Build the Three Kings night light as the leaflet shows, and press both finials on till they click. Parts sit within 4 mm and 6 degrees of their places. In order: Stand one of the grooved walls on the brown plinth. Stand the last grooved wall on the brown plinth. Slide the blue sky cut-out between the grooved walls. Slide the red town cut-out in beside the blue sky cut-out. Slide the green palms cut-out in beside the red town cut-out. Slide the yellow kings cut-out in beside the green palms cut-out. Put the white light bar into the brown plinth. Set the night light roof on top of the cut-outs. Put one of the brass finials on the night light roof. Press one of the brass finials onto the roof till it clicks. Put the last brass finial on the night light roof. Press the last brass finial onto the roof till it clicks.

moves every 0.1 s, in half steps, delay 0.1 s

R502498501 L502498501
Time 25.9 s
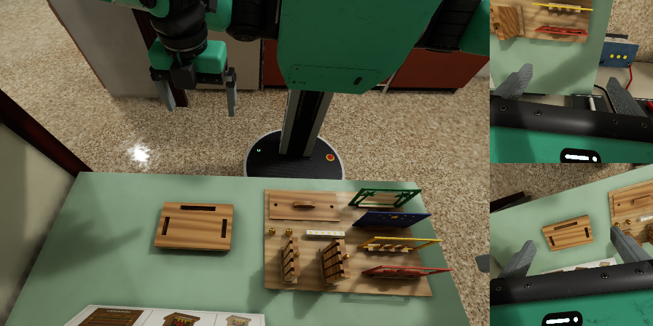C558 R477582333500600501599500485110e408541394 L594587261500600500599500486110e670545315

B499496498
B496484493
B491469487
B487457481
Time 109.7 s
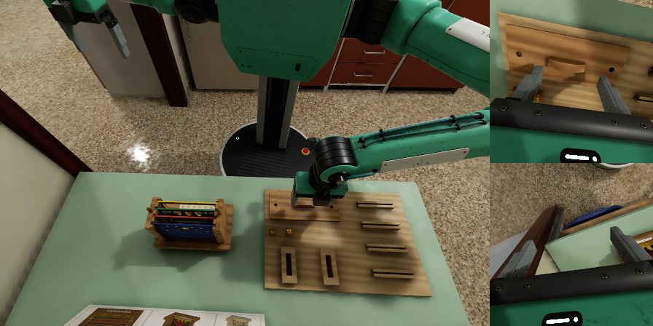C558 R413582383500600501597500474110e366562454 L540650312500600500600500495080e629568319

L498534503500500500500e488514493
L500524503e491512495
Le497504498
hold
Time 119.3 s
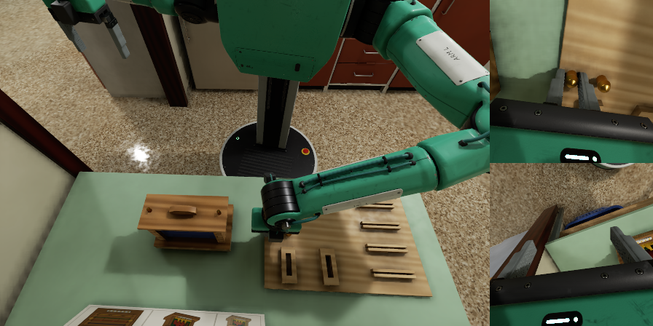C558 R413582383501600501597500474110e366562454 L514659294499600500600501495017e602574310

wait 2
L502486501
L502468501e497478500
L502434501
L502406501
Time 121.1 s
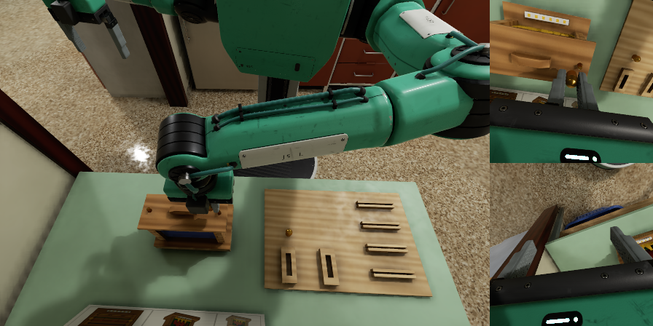C558 R413582383500600501597500474110e366562454 L479615296500600501600500495017e568553313

L401468507
L401474507
L411492507498498499500
L429510506
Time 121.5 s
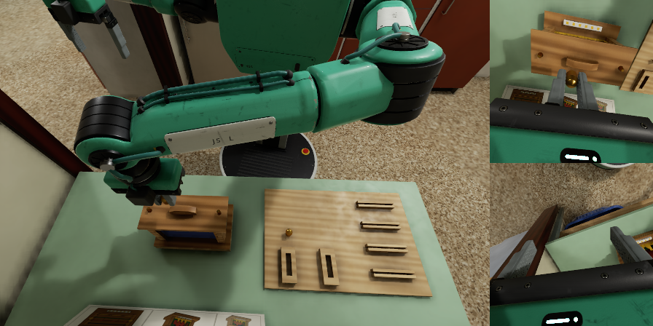C558 R413582383500600501597500474110e366562454 L455608298500600501600500495017e546553319

L454534504e438526528
L473548502
L489534501
L499512502
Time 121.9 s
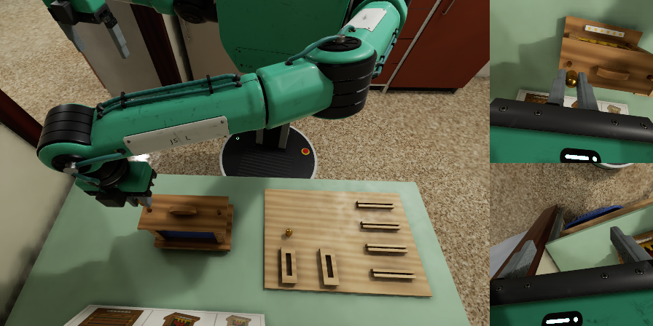C558 R413582383500600501597500474110e366562454 L443615299501600501600499496017e533558325

hold
hold
hold
hold
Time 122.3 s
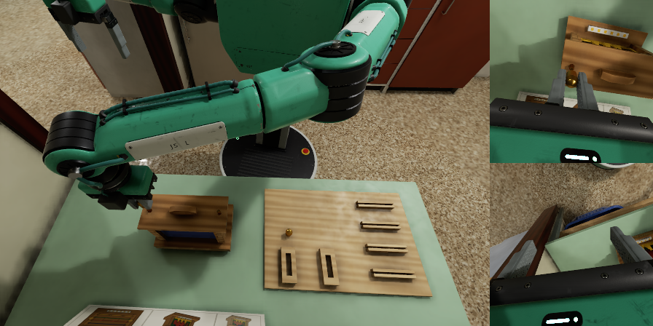C558 R413582383500600501597500474110e366562454 L442616299500600500600500496017e532559325

hold
L506496502
hold
hold
hold
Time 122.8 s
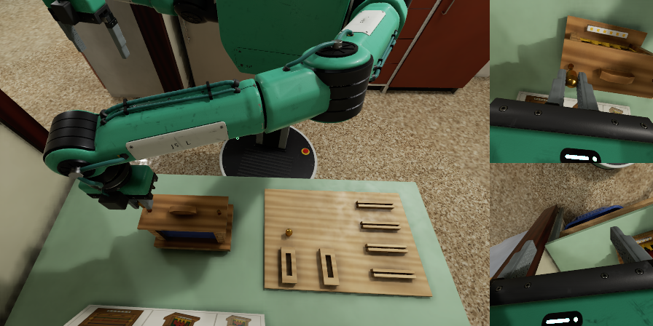C558 R413582383501600501597500474110e366562454 L443616299500600500600500496017e533559325

L502510501499502502500
L502520501
L503522500
L503516500
L502514501
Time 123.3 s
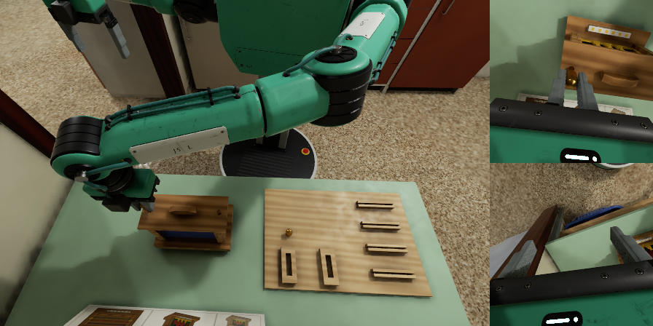C558 R413582383501600501597500474110e366562454 L442619299500600500600500495017e533560324

L503514502
L503514502
L503514502499500502510
L502508501
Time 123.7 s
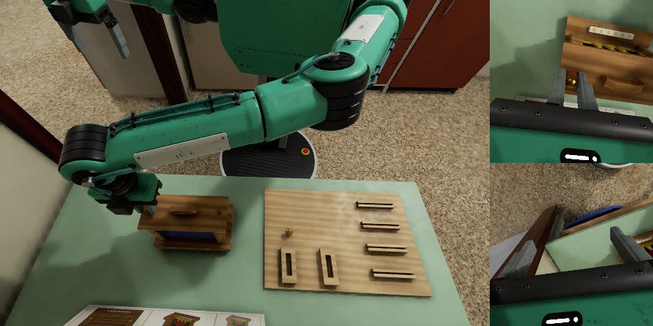C558 R413582383501600501597500474110e366562454 L442623299500600500600500495017e533562324

hold
hold
L503494502
L503470502
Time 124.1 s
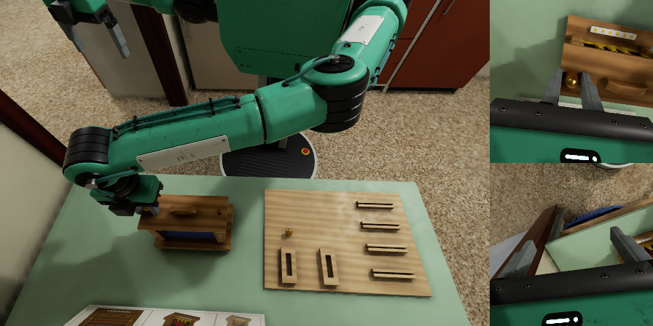C558 R413582383500600501597500474110e366562454 L442624299499600499600501495027e533563324

L504446501e492474507
L504454501e494474508
L503482502
hold
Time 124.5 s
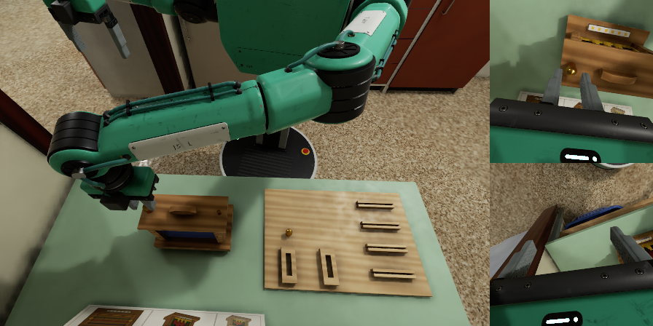C558 R413582383500600501597500474110e366562454 L443617299499600499600501495027e533559324

L502498501500500500473
hold
hold
hold
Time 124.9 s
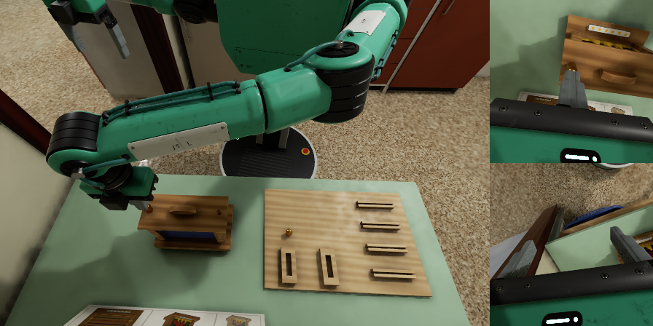C558 R413582383501600501597500474110e366562454 L442617299499600500600501495000e533558325

L502500501
L502508501
L503518502
L504522501
L504528501
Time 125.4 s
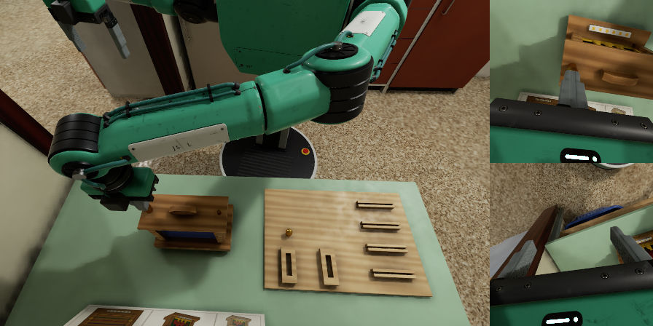C558 R413582383500600501597500474110e366562454 L442618299499600499600501495000e533559324

L503528500
L503526502501500498510
L504514501501500498507
L504504501501500498523
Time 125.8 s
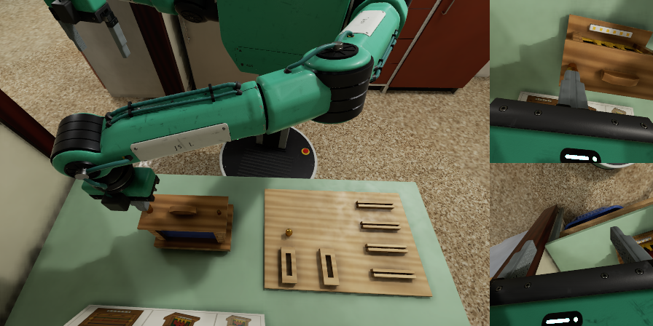C558 R413582383500600501597500474110e366562454 L442618299498600499600502495005e533560324

L503498502
hold
L505508504
L503518502
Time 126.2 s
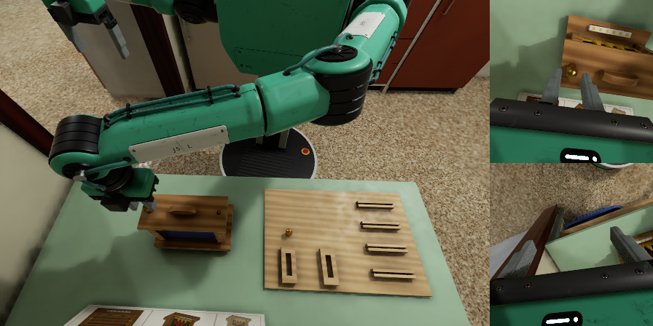C558 R413582383501600501597500474110e366562454 L442618299499600500600501495028e533560324

L503526502
L503528502
L504516501
hold
